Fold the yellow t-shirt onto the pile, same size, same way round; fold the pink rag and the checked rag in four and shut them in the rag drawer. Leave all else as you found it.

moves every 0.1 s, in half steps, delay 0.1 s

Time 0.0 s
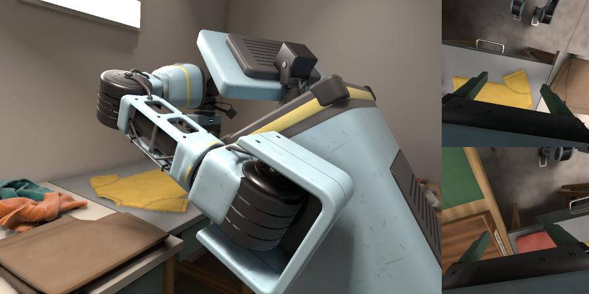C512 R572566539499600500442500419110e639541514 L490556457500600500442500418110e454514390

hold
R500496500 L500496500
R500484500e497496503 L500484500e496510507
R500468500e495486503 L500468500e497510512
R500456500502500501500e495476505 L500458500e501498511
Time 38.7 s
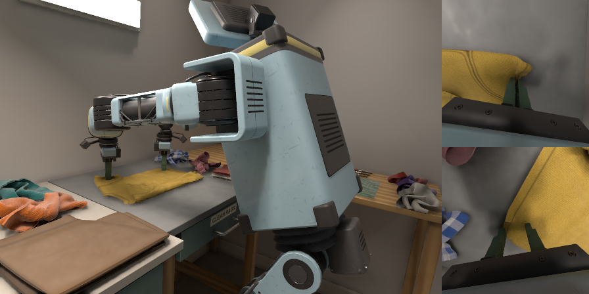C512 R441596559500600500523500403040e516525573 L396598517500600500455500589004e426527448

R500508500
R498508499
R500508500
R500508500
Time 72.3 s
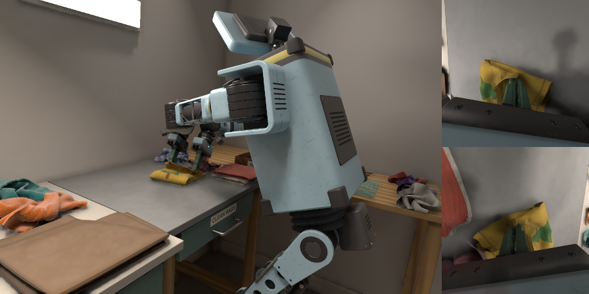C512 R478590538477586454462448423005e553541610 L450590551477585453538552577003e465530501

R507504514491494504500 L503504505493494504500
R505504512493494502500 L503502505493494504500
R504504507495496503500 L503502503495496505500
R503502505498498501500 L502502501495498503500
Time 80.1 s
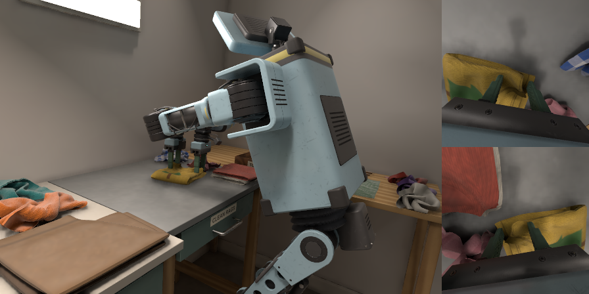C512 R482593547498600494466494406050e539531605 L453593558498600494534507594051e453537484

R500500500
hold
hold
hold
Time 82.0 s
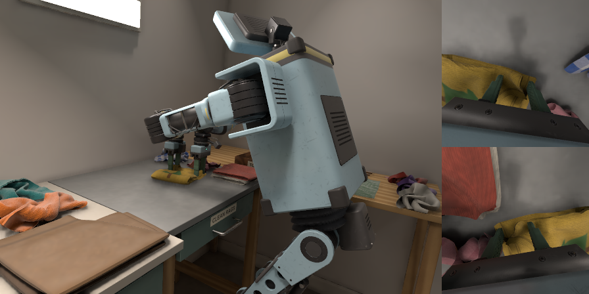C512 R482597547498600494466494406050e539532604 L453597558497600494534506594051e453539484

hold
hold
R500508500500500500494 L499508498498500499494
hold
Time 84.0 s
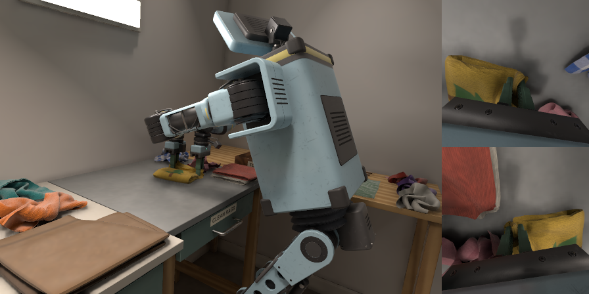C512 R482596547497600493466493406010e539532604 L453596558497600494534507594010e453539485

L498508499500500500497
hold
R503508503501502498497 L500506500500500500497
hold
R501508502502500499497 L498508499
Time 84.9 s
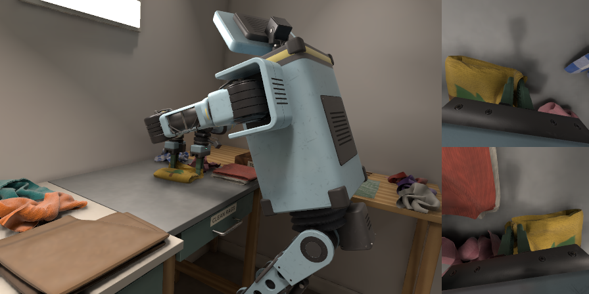C512 R482596547497600493466493406009e539532604 L453596558497600494534507594009e453539484

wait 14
R501500502 L498500499498502501500
R502492501498502499500 L499490498496502501500
R502482501496502501500 L499480498496502501500
R501474498496502501500 L497472497496502501500
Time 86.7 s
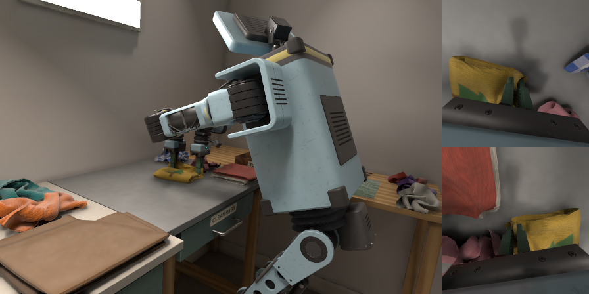C512 R482595547497600492465492407009e539532604 L453595558497600492534509593009e453538485

R497466495494502500500 L497466495495502503500
R496464493493502502500 L498464493493502502500
R496466491493502502500 L496466491491502502500
R495466488493500502500 L495466488491502504500
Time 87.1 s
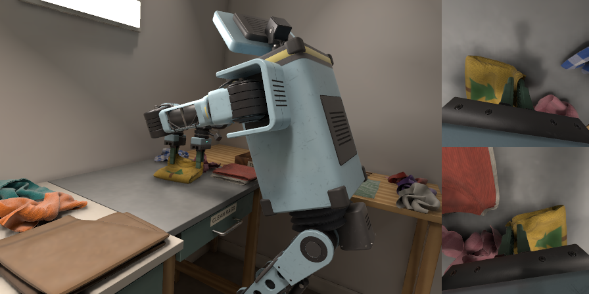C512 R481588546496599488464487407009e540530606 L453587556495599488536513593009e452535486

R495470486491500502500 L495468488491500504500
R495472486491500504500 L495472486493500502500
R495478488493500502500 L497478489493500502500e494480500
R497482489495500503500 L497484489e494478500
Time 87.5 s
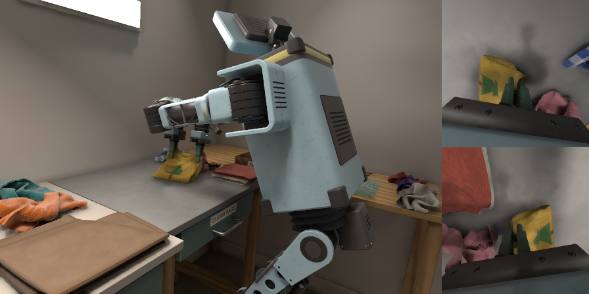C512 R480581543494598482465481408009e540528606 L451581554493598483536519592009e452531486

L498490493498500501500
R499496498
L500504500498500499500
hold
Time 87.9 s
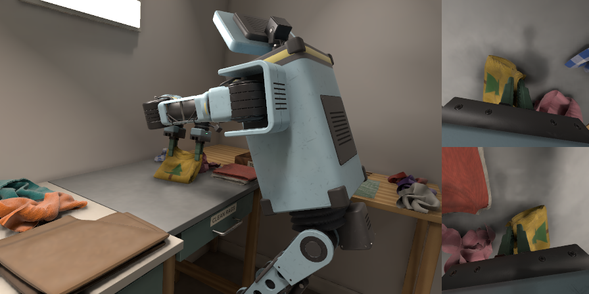C512 R480579542493598481465480409009e540527606 L451579552492598481535521591009e451528486

hold
hold
R496486493496500501500 L498486491498500501500e493482496
R492472485 L496470484495500503500e486462490
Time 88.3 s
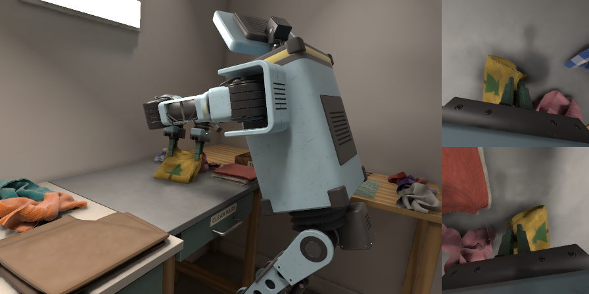C512 R480579541493598481465479409009e540527606 L451579552493598480535521591009e451528486

R493460481495500503500 L493458481495500503500e486454492
R494456478493500502500 L493456480493498502500e488454491
R497454479493498502500 L496454478493498502500e490452491
R499452479493496502500 L498452477493498502500e490448489
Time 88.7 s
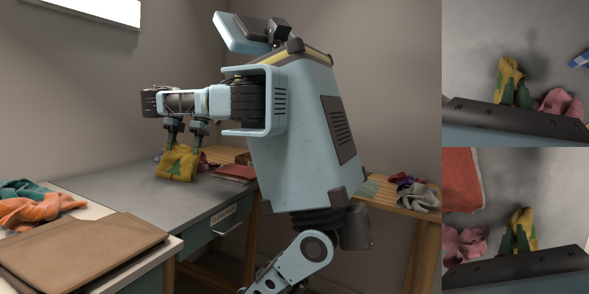C512 R479570537492597476465475410008e538525606 L450570548491597476534525591009e448519485

R503454482491496504500 L502452476491496502500e494448492
R509458484491496504500 L508456479491494502500e499450498
R517460490491492502500 L515460481491492504500e504450501
R524462494491488502500 L521462483491488504500e506454500
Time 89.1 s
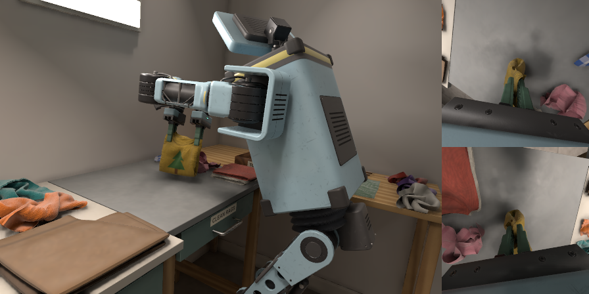C512 R480561533490595471469469410008e537522606 L451560543490595471531531590009e447508483

R535466499491480504500 L530466479491480502500e508454502
R545468504491474504500 L537468477491474502500e508458502
R549472509491470502500 L544470476491470502500e507462498
R553478512492466500500 L547476478490466499500e506474500
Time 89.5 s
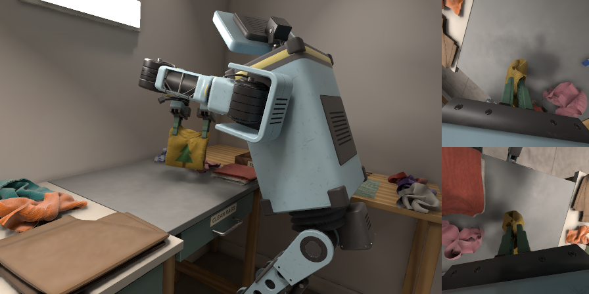C512 R488553534493593463484463409008e542520609 L458553539493593464516537592009e448498483

R553482512492466500500 L549482480492466500500e504486501
R550488513492468500500 L550488482492470500500e502496501
R552492516492470500500 L554492483492470500500e502498501
R553494518494470498500 L557494488492470500500e505498505
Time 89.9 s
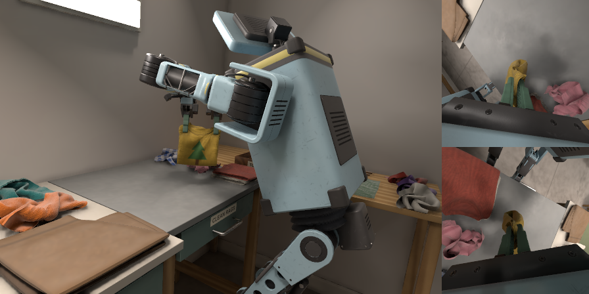C512 R499550537503591458506458410008e549521613 L469550534502591458494542590009e449494483

R554494523494470498500 L560494493494470498500e506496508
R555496525494472498500 L561496496494470498500
R555494527494470498497 L563496498494470498500
R555496527494470498500 L565496499494470498500
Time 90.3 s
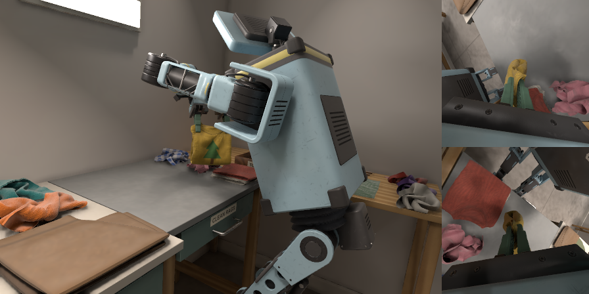C512 R511549542513589456525454415008e557523617 L482548533512589456474546585009e450494484

R553498527496472499500 L565496499497470497500
R553498527497472497500 L565498499497472497500e505498505
R550498524497472497500 L562500500497472497500e507492506
R546498523496472499500 L560498500496472499500
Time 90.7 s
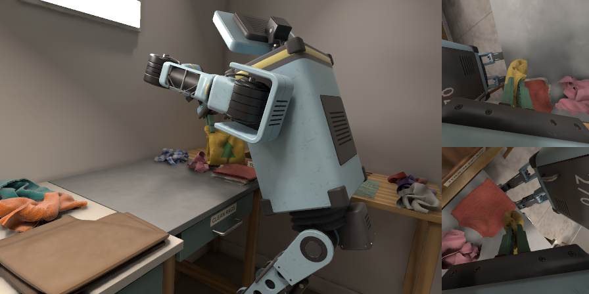C512 R522548548524587457542451424008e565524620 L496548533523587457458549576009e451494486

R544498520496472499500 L561498498496474499500
R543500518499474498500 L559500497499476498500
R539502517499476498500e519494505 L553502496499476498500
R536502514499478498500 L551502497499476498500
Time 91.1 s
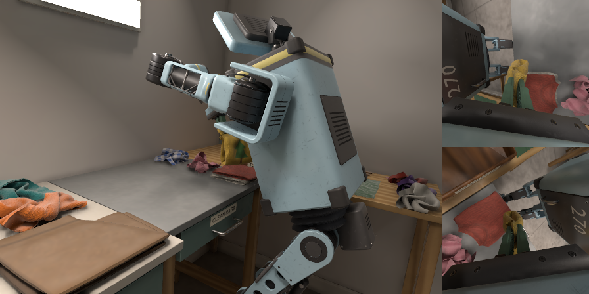C512 R532548552533586461555449434008e570525621 L509548532532586461445551566009e453493488

R534502513499478498500 L550500499499478498500
R532502513498478499500e515492504 L548502498499480498500
R530502512498480499500e519484507 L544502497498480499500
R528502510498482499500e515486504 L542502499498482499500e505490503
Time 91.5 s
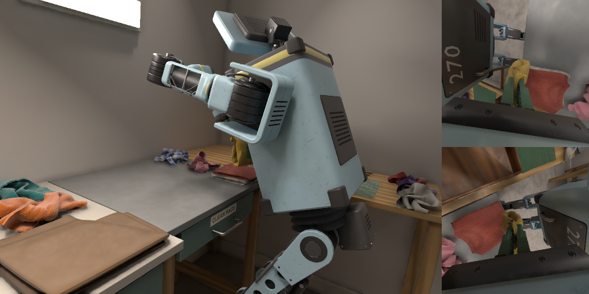C512 R539548555540585466565448445008e574523622 L519549532539585466436552556009e453493488

R525502509500484500500e512494503 L537502500499484498500e505490503
R521502508500486500500e506496500 L533502501501486498500
R519502507499488498500e510494503 L529502500500486500500
R515502506499490498500e508490502 L523502498500488500500
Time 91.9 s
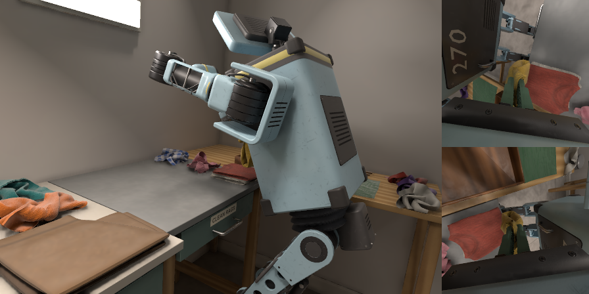C512 R544549557544585470570447452008e577521623 L527549532543585470430553548009e455491490

R510500503500492500500 L515502500
L504500501
R500500500
hold
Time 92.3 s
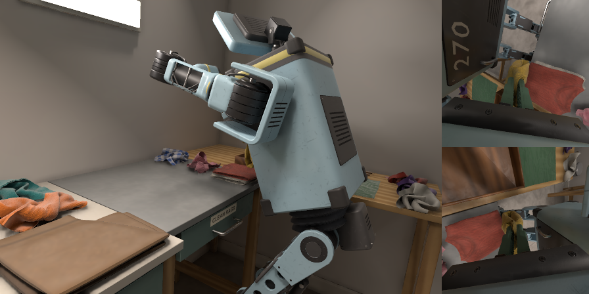C512 R546549558545585472572447455008e578520624 L530549532544585472428553545009e455491490

hold
hold
hold
hold
hold
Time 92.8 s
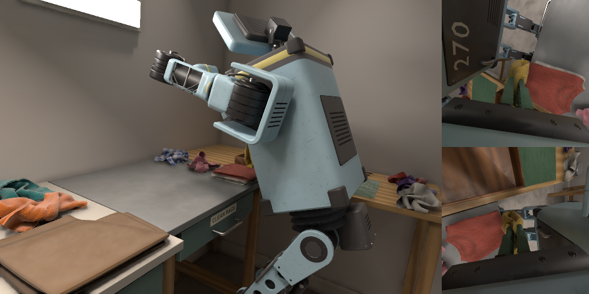C512 R546549558545585472572447455008e578520624 L530549532544585472428553545009e455491490

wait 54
R498506501498500499500 L498504501499498498500
R496510501497500497500 L498508501497498495500
R495514503495500495500 L495512503496498493500
R495514505497500495500 L493514504496498493500
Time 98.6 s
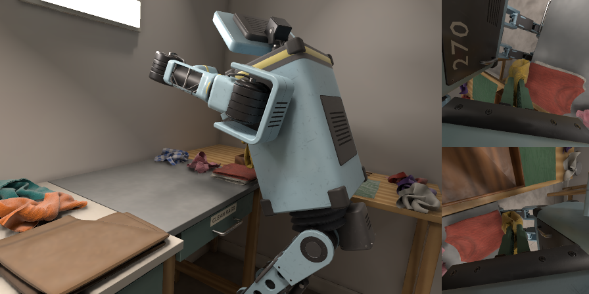C512 R545550558546584471571445456008e578521623 L529550532546584471429554544009e455492490

R493516504497500495500 L493518504495498495500
R493518504495498495500e498500499 L493518504495500495500
R492520506495498495500e498496499 L492520506495500495500
R490520508495500495500e496498499 L490520506495500495500
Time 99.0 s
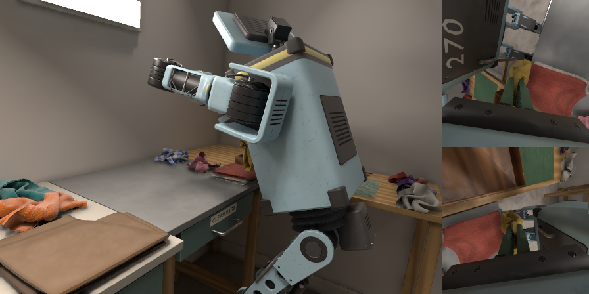C512 R544554559550581469569441457008e577523623 L528554533550581469431559542009e453497490

R488522507495500495500 L488522505497498495500
R488522507497500495500 L488522507497498495500
R488522507 L487524509497500495500
R485524508499498498500 L487526509
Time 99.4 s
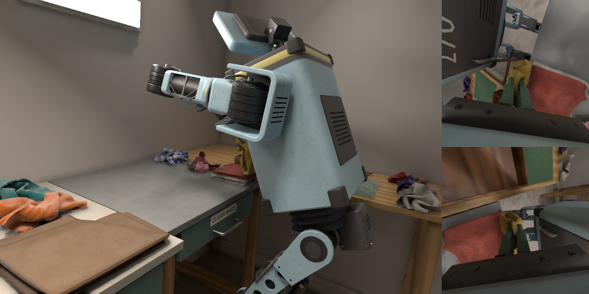C512 R541558560553578466566437459008e576524623 L525558534554578467433563540009e452502490

R483524510e490500499 L485526510
R483526510e492490500 L483526510
R480526513e492494500 L480526511
R477528515501500502500 L478526513501498502500
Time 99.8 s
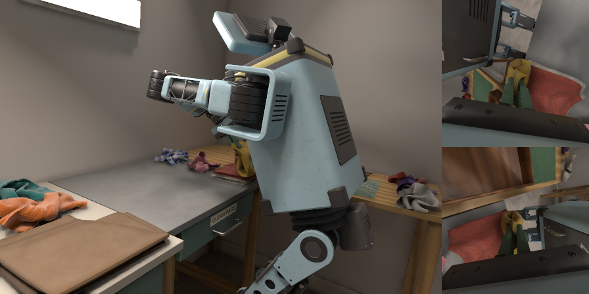C512 R538564563554577466565436459008e574524622 L522564536554577466435564540009e452507491

R477530515503500505500 L477530515503498505500
R480526513502500507500 L477526515503500505500
R482526512502500507500 L480526511503500505500e503502503
R482524512504500507500 L483524510504500507500
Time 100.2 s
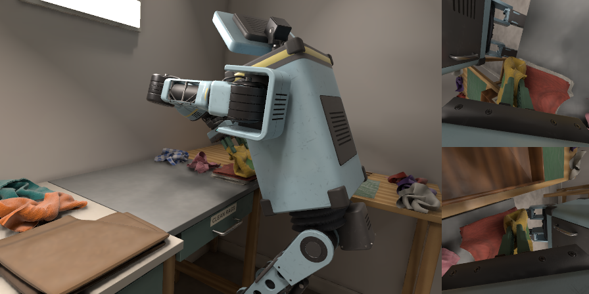C512 R533570565552579467567439458008e572526622 L517570539553579468433562541009e453509491

R485522508506500510500 L485520508506500510500
R488520507507500512500 L488520507507500512500
R490518506509500513500 L490518508509500513500
R490518506508500515500 L490518508510500515500
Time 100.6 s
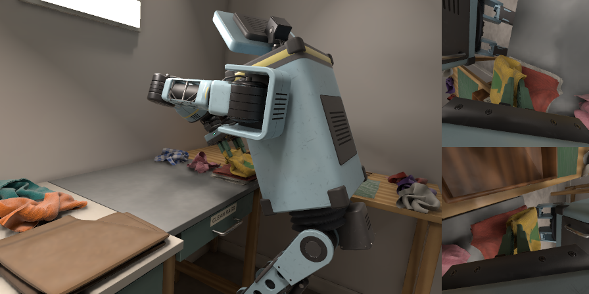C512 R530575568546584470571445456008e573526622 L514575541547583471429555544009e453509492

R493518504510498515500 L493518504510500515500
R493516504510498515500 L495516505508498515500
R493516504508500515500 L493516504508498515500
R495516505508500515500 L493516502508500515500
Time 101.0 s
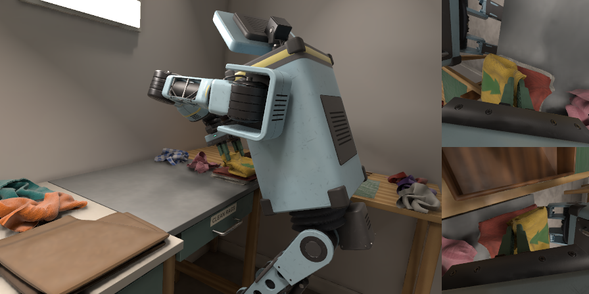C512 R528578568537590477577456453008e574527622 L512578542538590477424544547009e454506492

R495514503508500515500 L495516503508500515500e505478503
R495514503508500515500 L497514503508500515500e509478506
R495514503508500515500 L495512503508500515500e509480506
R498512501509500513500 L497510503509500513500e509484506
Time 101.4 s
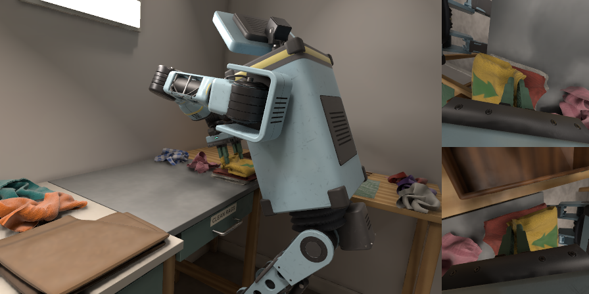C512 R527582569527595483580468450008e576527622 L511582543528595483419532549008e455502493

R498512501507500512500 L498512501507500512500e509484506
R498510501507500512500 L498510501508500510500
R499510502508500510500 L498510501506500510500
R498508501506500510500 L498510499506500510500
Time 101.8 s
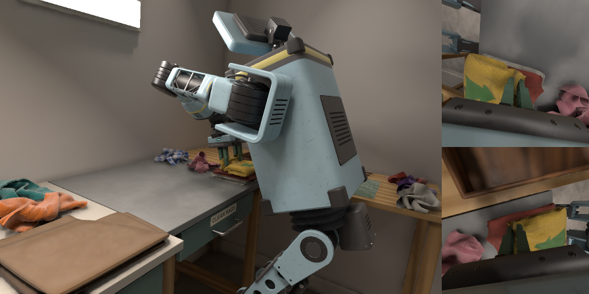C512 R526584570518598488583478448008e579528623 L510584544519597489417522551008e457499494

R498508501506500508500 L500508500506500510500
R500508500504498507500 L499506502504500507500
R500504500503498505500 L500504500503500505500
hold
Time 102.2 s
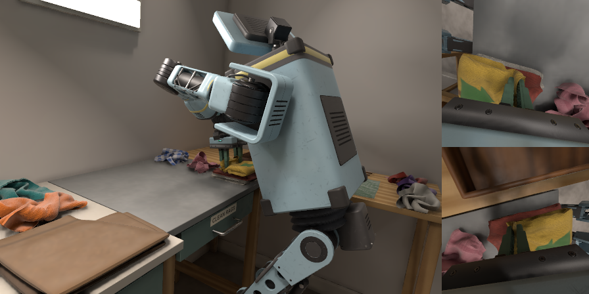C512 R526586570512599492584485448008e580528623 L510586544513599492416515552008e458497496

hold
hold
hold
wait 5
R502504501502500501500 L499502502
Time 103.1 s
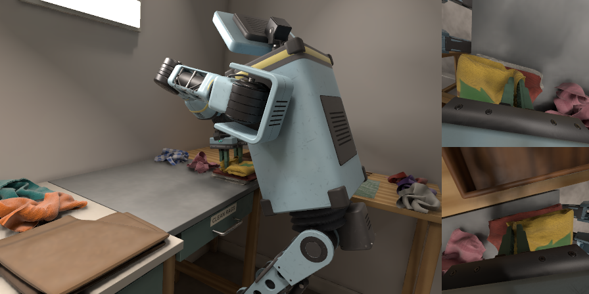C512 R526586570512599492584486448008e580528623 L510586544512599493416514552008e459497496

R502508501 L499506504501500502500
R501510502503500503500 L499508504501500504500
R501510504 L501508502501500504500
R501508502501500502500 L501508502
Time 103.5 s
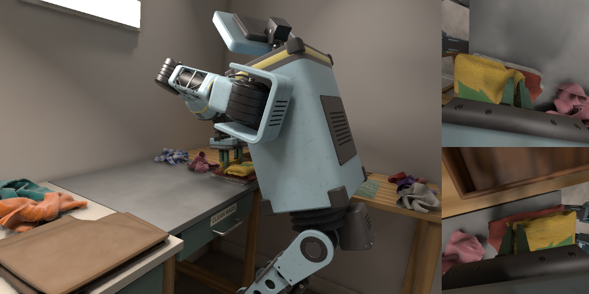C512 R526587570510599494584488448008e581529623 L510587544510599493415512552008e459497496

R501506502501500502500 L501508502501500502500
R501504502 L499504502501500502497
hold
hold
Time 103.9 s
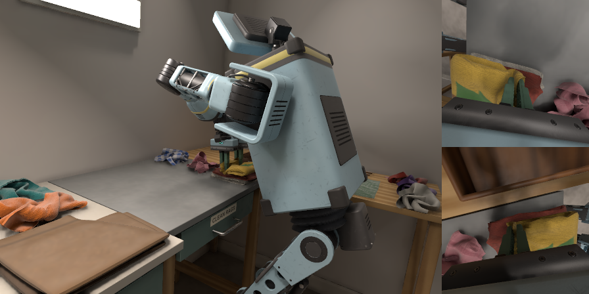C512 R526588571509599494584489448008e582529623 L510588545509599494415511552008e460497497

hold
hold
hold
R492502506502500501517e494492500 L493502504502500501516
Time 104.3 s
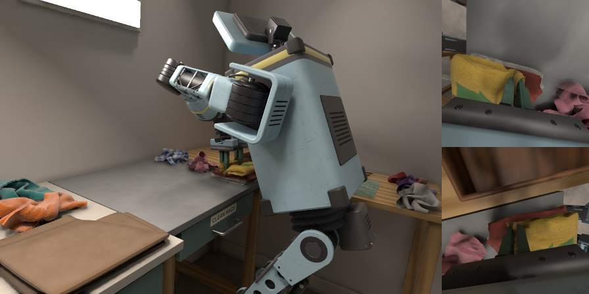C512 R526588571509599494584489448008e582529623 L510588545509599494415511552008e460497497

R485502508 L488504507
R488502507 L490504506
hold
R500500500499500502497
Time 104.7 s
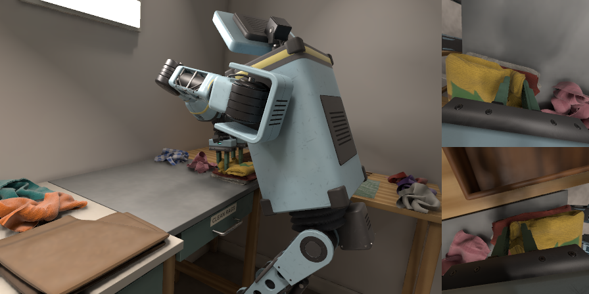C512 R524589572509599495584489447025e580528623 L508589546509599495415510552024e460498497

hold
hold
hold
hold
R490500508500498500528 L490500508500500500526
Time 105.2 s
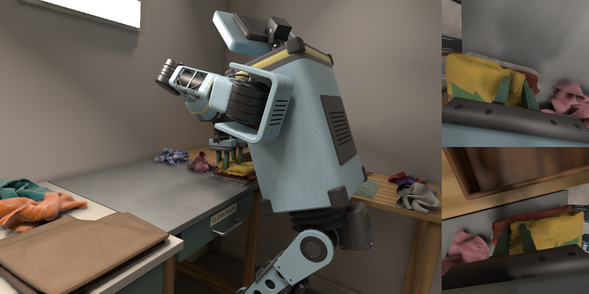C512 R524588572509599495584490447022e581528623 L508589546509599495415510552024e460498497

R480500513 L480500513
R483500510 L482500512
hold
hold
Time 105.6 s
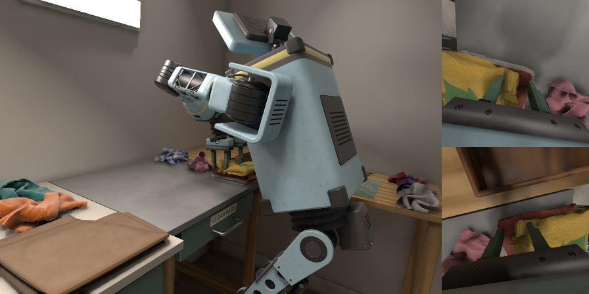C512 R521588574509599495585490448050e579528622 L505588548509599495415510552050e459498496

hold
hold
hold
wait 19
R507494496500500500494 L507492496498500499494
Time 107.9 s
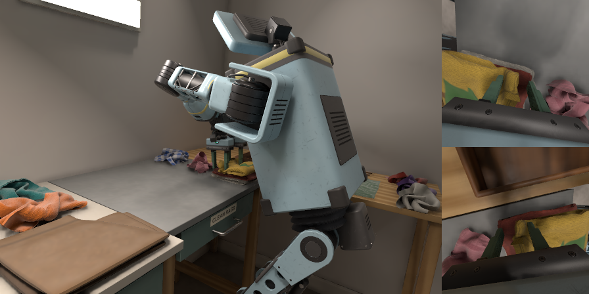C512 R522588574509599495585490448050e579528622 L506588548509599495415510552050e459498496

R512486493 L513486491
R510488494501502498494 L510490492500502500494
hold
R500502500500500500496 L500500500500500500495
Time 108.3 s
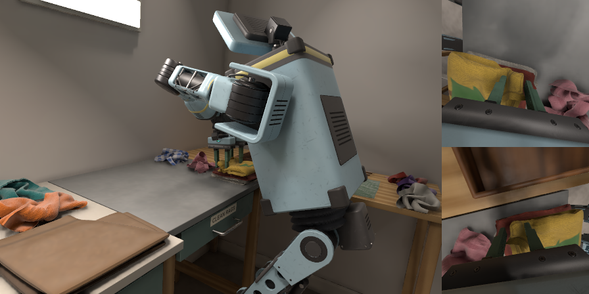C512 R523586573509599495585490448038e580528623 L507587546509599494416511552038e459497496

hold
hold
hold
R508498494498500499494 L505500497500500500494
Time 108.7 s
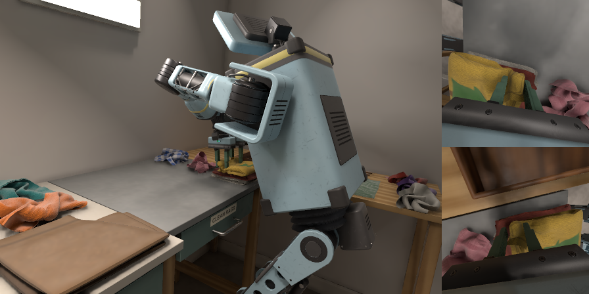C512 R523587573509599495585490448034e580528623 L507587546509599494416511552033e459497496

R513498489 L512500493e504488501
R510498492500500500494 L512500495502500501494
L505500497
R500500500500500500494 L500500500501500498495
